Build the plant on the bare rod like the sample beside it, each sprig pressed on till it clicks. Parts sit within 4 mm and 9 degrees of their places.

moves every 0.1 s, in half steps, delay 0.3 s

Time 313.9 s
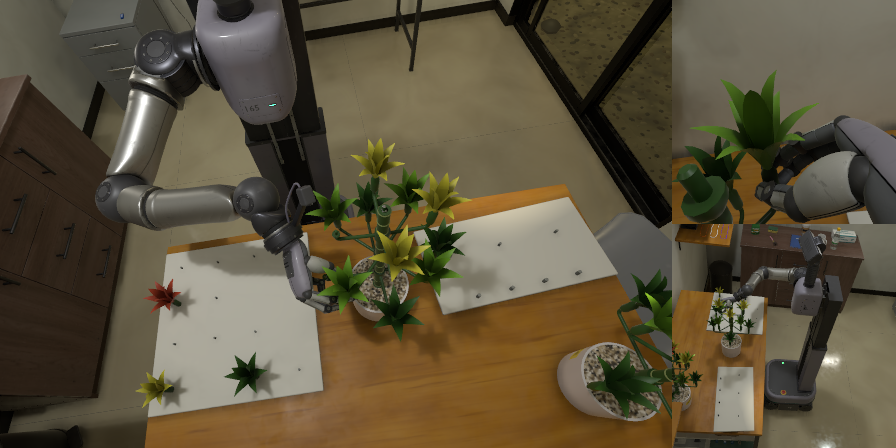C561 R496632288584552485479506403005t515530604i522548606m505549605r491536547e393627334

hold
hold
R506496501
R505480503t498516494i497490497m500495498
R507478505t499505498i499497499m500498499
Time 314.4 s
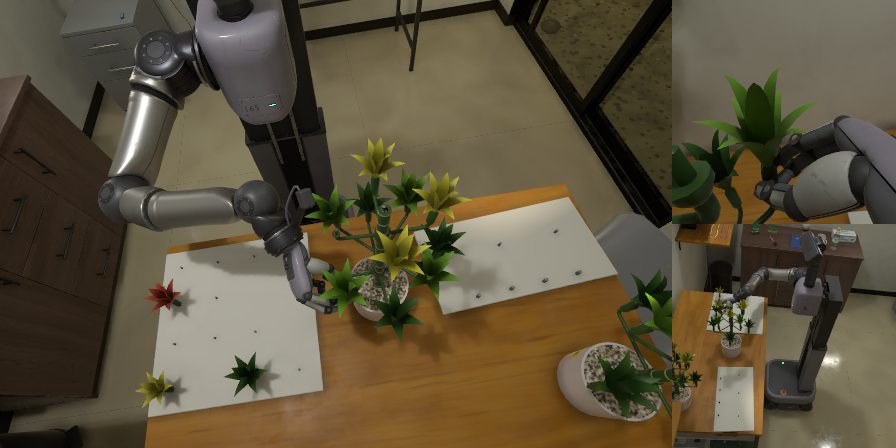C561 R495633288584552485479506402005t516530605i522549606m505548605r491536547e393629334

R505484503t501499500i500501500m500501500
Rt502498500i500502500m500501500
Rt502497500i500503500m500503500
Rt501496500i500504500m500504500
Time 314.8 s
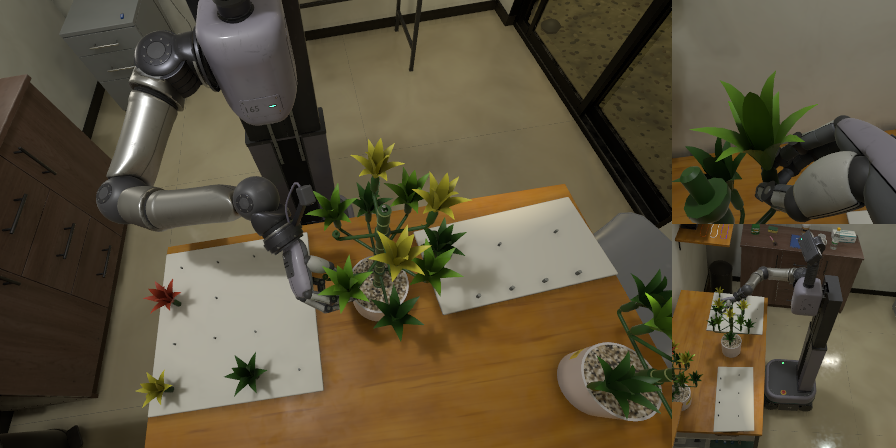C561 R496631288584552485479507403006t514530605i522549606m505549605r491536547e393627333

Rt499495500i499505500m500505500r500499504
Rt498497500m500502500r500498505
Rm500501500r500498506
Rt498500500i499500499r500499504
